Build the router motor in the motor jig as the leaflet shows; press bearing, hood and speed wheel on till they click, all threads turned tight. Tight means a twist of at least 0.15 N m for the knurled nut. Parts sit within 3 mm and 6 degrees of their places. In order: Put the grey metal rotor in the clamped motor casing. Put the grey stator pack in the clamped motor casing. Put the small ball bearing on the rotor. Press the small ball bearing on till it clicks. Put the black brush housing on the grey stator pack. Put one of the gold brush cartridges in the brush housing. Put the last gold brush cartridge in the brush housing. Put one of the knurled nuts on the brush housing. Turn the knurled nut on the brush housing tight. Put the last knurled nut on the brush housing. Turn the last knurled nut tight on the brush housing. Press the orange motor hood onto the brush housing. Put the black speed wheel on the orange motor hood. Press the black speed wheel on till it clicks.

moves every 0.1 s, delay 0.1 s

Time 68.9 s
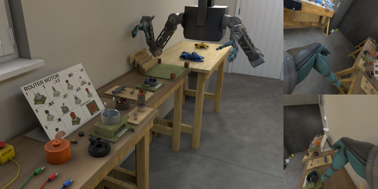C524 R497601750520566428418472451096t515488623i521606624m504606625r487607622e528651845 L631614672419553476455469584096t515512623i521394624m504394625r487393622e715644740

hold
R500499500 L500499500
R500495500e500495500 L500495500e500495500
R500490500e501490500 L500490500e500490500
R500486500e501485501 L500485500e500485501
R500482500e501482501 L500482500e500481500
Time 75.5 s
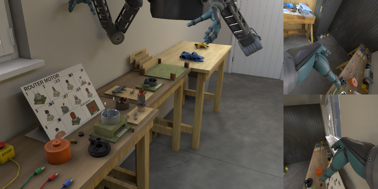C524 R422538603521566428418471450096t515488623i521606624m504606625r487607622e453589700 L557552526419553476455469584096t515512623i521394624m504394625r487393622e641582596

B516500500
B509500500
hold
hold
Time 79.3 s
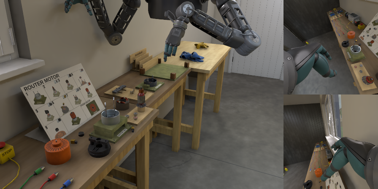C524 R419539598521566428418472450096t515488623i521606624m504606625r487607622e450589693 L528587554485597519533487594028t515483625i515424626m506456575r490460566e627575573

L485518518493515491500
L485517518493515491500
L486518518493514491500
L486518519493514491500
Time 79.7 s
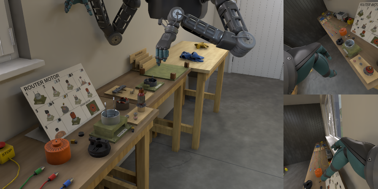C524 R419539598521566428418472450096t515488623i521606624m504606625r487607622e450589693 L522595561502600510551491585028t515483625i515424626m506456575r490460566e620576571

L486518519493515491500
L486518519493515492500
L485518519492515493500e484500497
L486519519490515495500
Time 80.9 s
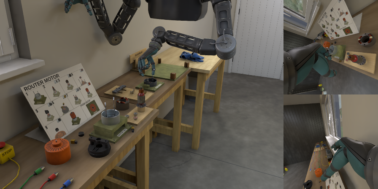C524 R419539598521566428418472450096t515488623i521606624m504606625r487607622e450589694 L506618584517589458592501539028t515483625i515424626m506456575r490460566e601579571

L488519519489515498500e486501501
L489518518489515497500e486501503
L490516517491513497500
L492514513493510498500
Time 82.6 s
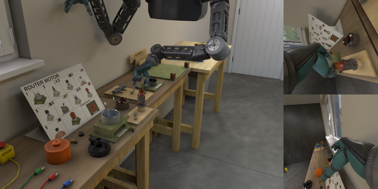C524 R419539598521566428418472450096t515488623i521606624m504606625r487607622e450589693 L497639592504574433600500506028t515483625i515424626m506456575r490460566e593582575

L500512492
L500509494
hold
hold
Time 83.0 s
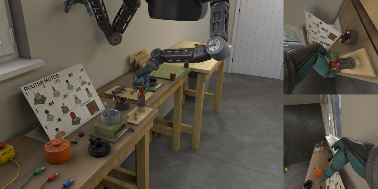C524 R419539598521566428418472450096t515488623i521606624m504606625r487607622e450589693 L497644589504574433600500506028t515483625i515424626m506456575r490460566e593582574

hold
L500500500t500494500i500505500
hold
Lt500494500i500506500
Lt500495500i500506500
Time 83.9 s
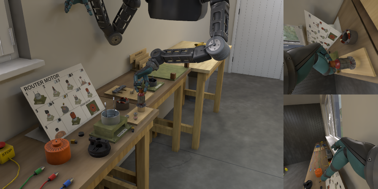C524 R419539598521566428418472450096t515488623i521606624m504606625r487607622e450589693 L497644589504574433600500506013t515473625i515434626m506456575r490460566e593582574

Lt500491497i501509497m500500499r500500499
Lt501482494i502517494m500500497r500500497
Lt502476492i503523491
Lm500500497r500500497
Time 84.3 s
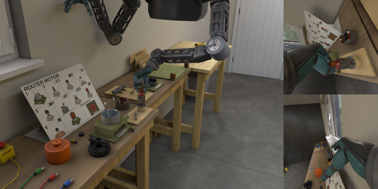C524 R419539598521566428418472450096t515488623i521606624m504606625r487607622e450589693 L497644589504574433600500506011t515472624i515436625m506456573r490460564e593582574

Lm500500497r500500497
Li504522492m500500497r500500497
Lm500500497r500500497
L500498500
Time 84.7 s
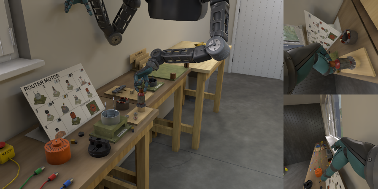C524 R419539598521566428418472450096t515488623i521606624m504606625r487607622e450589693 L497644589504574433600500506011t515471624i515436625m506456569r490459561e593582574

L500490500m500500497r500499497
L500481500
L499471499m500500497r500499498
L498465498500501500500e500490489
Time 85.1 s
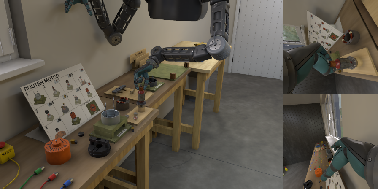C524 R419539598521566428418472450096t515488623i521606624m504606625r487607622e450589693 L497639589504574433600500506011t516471624i516436625m506456566r490459558e594581573

L494462493500504500500t500477492m500500497r500499499e499485484
L489462485500507500500e500481481
L483466475499510500500e502476477
L478468468499514500500e503471475
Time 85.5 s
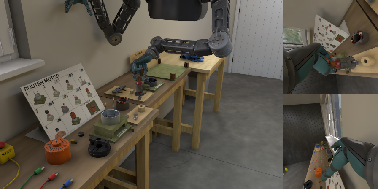C524 R419539598521566428418472450096t515488623i521606624m504606625r487607622e450589693 L494623584499574433600500498011t516471624i516436625m506456563r490458557e594575567

L476470464500516500500e504468474
L475470464500516500500e503466475
L475470464500516500500e501464478
L475470464500516500500e499462480
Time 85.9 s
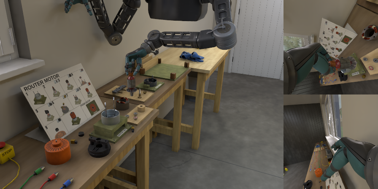C524 R419539598521566428418472450096t515488623i521606624m504606625r487607622e450589693 L483611569484574434597499476010t516471624i516436625m506456563r490457556e595562557

L475471463500516500500e497461482
L475470463501516500500e494459484
L475470463501516500500e489454486
L476472465500516500500e487449488
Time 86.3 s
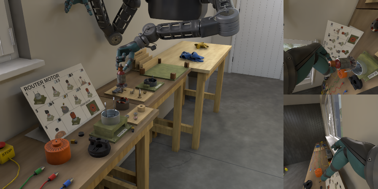C524 R419539598521566428418472450096t515488623i521606624m504606625r487607622e450589693 L472599553469574440589499454010t516471624i516436625m506456563r490457556e594546549

L480479471500513501500e484456493
L485486478501510500500e483461497
L488492483501508500500e481461500
L489493483500507500500e482469501
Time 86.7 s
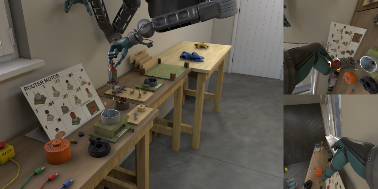C524 R419539598521566428418472450096t515488623i521606624m504606625r487607622e450589693 L464591542459574447579499438010t516471624i516436625m506456563r490457556e587527546

L492506486500505500500
L495523492500503500500
L497531498
L499531499500501500500
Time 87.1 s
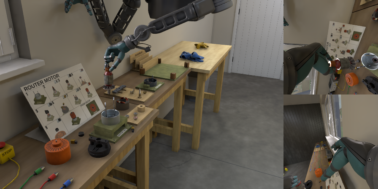C524 R419538598521566428418471450096t515488623i521606624m504606625r487607622e450589693 L461597537455574450575500433010t516471624i516436625m506456563r490457556e581521547

L500522499
L500514500
L500506500
hold
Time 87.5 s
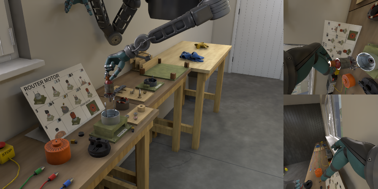C524 R419539598521566428418472450096t515488623i521606624m504606625r487607622e450589693 L460606537455574450574500433010t516471624i516436625m506456563r490457556e579528548

hold
hold
hold
L499506499
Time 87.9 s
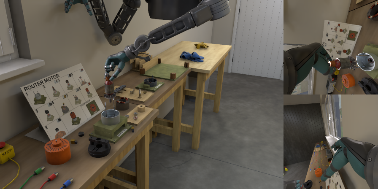C524 R419539598521566428418472450096t515488623i521606624m504606625r487607622e450589693 L460606537455574450574500433010t516471624i516436625m506456563r490457556e579529548

L499515497e500518503
L500528498e497527505
L500536499e496530508
L499539500500500501500e495532510
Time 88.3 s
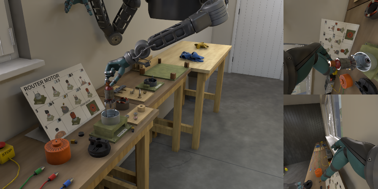C524 R419539598521566428418472450096t515488623i521606624m504606625r487607622e450589693 L460615536455574450574499433010t516471624i516436625m506456563r490457556e578535549

L499536500e495533511
L500530499
L500522499
L500515499
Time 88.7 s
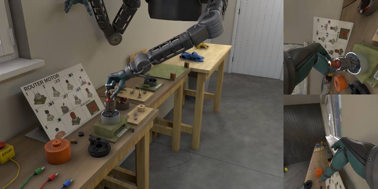C524 R419539598521566428418472450096t515488623i521606624m504606625r487607622e450589693 L460630537455574450574500433010t516471624i516436625m506456563r490457556e577549554

L500509499
L499503500
hold
L500499500
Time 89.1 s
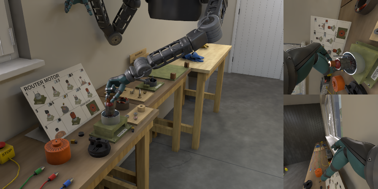C524 R419539598521566428418472450096t515488623i521606624m504606625r487607622e450589693 L460633536455574450574500433010t516471624i516436625m506456563r490457556e577555556

hold
hold
L500501500
L500504501
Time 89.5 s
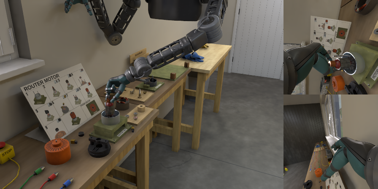C524 R419539598521566428418472450096t515488623i521606624m504606625r487607622e450589693 L460634536455574450574500433010t516471624i516436625m506456563r490457556e577555556

L499506501
L499505500
L500504500
L500502499
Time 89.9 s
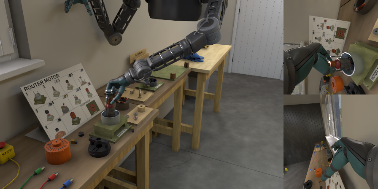C524 R419539598521566428418472450096t515488623i521606624m504606625r487607622e450589693 L460636537455574450574500433010t516471624i516436625m506456563r490457556e576557558

L499500499
hold
hold
L500506500
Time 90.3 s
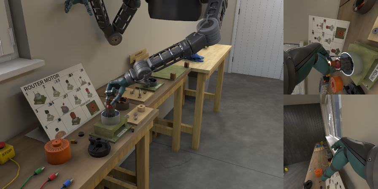C524 R419539598521566428418472450096t515488623i521606624m504606625r487607622e450589693 L460637537455574450574500433010t516471624i516436625m506456563r490457556e576558558

L500512499
L500513500
L500508499
L499504499
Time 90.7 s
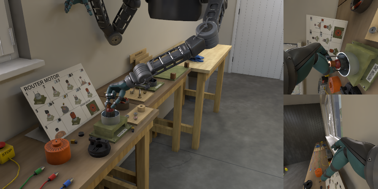C524 R419539598521566428418472450096t515488623i521606624m504606625r487607622e450589693 L460642537455574450574500433010t516471624i516436625m506456563r490457556e576562561

hold
L500499500
hold
hold
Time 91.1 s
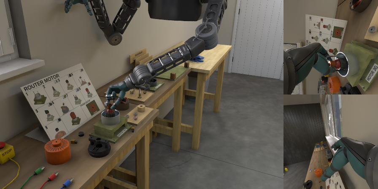C524 R419539598521566428418472450096t515488623i521606624m504606625r487607622e450589693 L460642536455574450574500433010t516471624i516436625m506456563r490457556e575564562

hold
L499500499t500489497i501512496
Lt501500500i500501500
L500500500t500502500i500498500
Lt500504500i500496500
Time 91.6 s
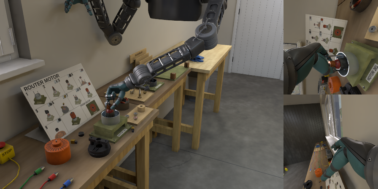C524 R419539598521566428418472450096t515488623i521606624m504606625r487607622e450589693 L460642536455574450574500433013t516473624i515435626m506456563r490457556e575564563

Lt499508500i500491500m500501503r500501502
Lt500508500i500491500m500501506r500501505
Lt500505500i500495500m500501507r500501505
Lm500500506r500501506
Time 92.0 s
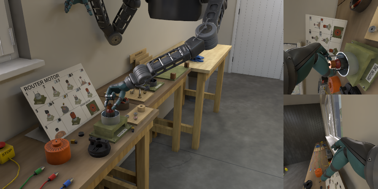C524 R419539598521566428418472450096t515488623i521606624m504606625r487607622e450589693 L460642536455574450574500433024t515481624i515426626m506457567r490459560e575564563

Lm500500505r500501505
Lm500499504
L500496500t500499500
L500489500
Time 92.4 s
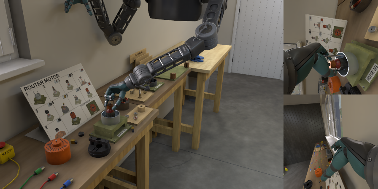C524 R419539598521566428418472450096t515488623i521606624m504606625r487607622e450589693 L460642536455574450574500433025t515481624i515425626m506457573r490460565e575564563

L500485500e500481488
L500487500500500499500e500481489
L500492500
L501497501
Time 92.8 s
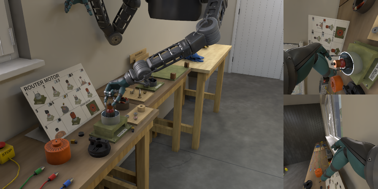C524 R419539598521566428418472450096t515488623i521606624m504606625r487607622e450589693 L460637536455574450574499433025t515481624i515425626m506456574r490460566e576558559

hold
L500500500
hold
Lt500501500i500499500m500500501
Lt499508501i501491501m499500512
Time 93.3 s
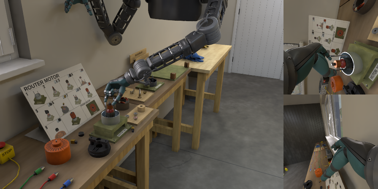C524 R419539598521566428418472450096t515488623i521606624m504606625r487607622e450589693 L460637536455574450574499433025t515481624i515425626m506456574r490460566e576557558

Lt499519501i502480501m498490532
Lt500526499i506477500m499461546
Lt501523498i506479498m501441537
Lt501514498i506488498m502453517
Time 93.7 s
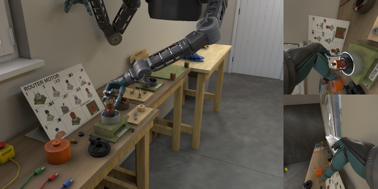C524 R419539598521566428418472450096t515488623i521606624m504606625r487607622e450589693 L460637536455574450574499433069t515502625i519403626m504434617r490460566e576557558

Lm502472502
hold
hold
L500501505501497499500
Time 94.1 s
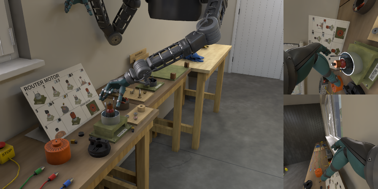C524 R419539598521566428418472450096t515488623i521606624m504606625r487607622e450589693 L460637536455574450574499433096t516512623i524395624m507394625r490460566e576557558

L501502510503495499500e490478493
L501503514504495499500e493486496
L502504514504495498500
L501503514504494498500
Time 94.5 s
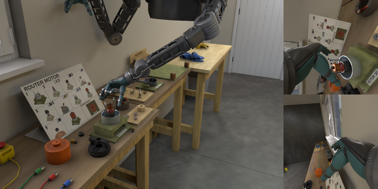C524 R419539598521566428418472450096t515488623i521606624m504606625r487607622e450589693 L461638541460577450578501438096t516512623i524395624m507394625r490460566e573551556

L501502511504493498500
L501502511503493498500
L501503514504493498500
L502506522506490497500
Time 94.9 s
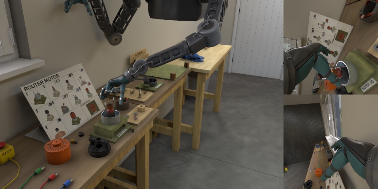C524 R419539598521566428418472450096t515488623i521606624m504606625r487607622e450589693 L461639546467581451584502446096t516512623i524395624m507394625r490460566e577560559

L502507530508486496500
L503507534509484496500
L503507533509483496500
L503508532509484495500
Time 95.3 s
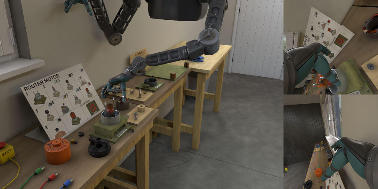C524 R419539598521566428418472450096t515488623i521606624m504606625r487607622e450589693 L463642559481588456593502464096t516512623i524395624m507394625r490460566e580572567

L502508533510484496500
L503508532510484498500
L504508533511484499500e500517521
L504508533511485500500e502516521
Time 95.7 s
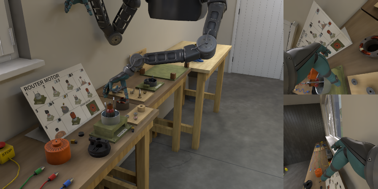C524 R419539598521566428418472450096t515488623i521606624m504606625r487607622e450589693 L465646573495594467599501488096t516512623i524395624m507394625r490460566e579581577

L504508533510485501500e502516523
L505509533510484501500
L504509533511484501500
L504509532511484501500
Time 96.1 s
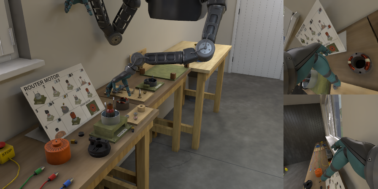C524 R419539598521566428418472450096t515488623i521606624m504606625r487607622e450589693 L467650588500598482599503512096t516512623i524395624m507394625r490460566e580587587

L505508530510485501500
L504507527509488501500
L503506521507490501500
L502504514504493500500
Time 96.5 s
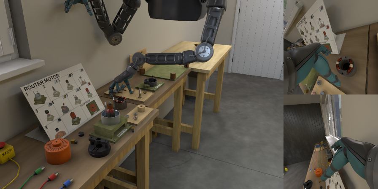C524 R419539598521566428418472450096t515488623i521606624m504606625r487607622e450589693 L468653601500600496595501532096t516512623i524395624m507394625r490460566e581593598

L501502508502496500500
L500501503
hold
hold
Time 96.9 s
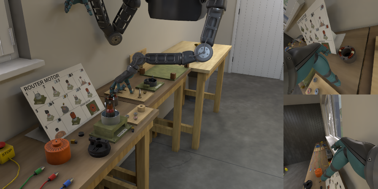C524 R419539598521566428418472450096t515488623i521606624m504606625r487607622e450589693 L469654604500600499593500537096t516512623i524395624m507394625r490460566e581594602

hold
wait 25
L494500505
L486500510501501500500e485496501
L476500518501503500500e474491497
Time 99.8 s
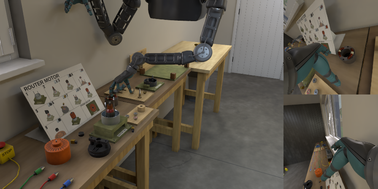C524 R419539598521566428418472450096t515488623i521606624m504606625r487607622e450589693 L467654605500600499593500537096t516512623i524395624m507394625r490460566e581594602

L471500521500504500500e466486495
L471500522500503500500e465485496
L476500518501502500500e470485498
L484500512501502500500e479489499
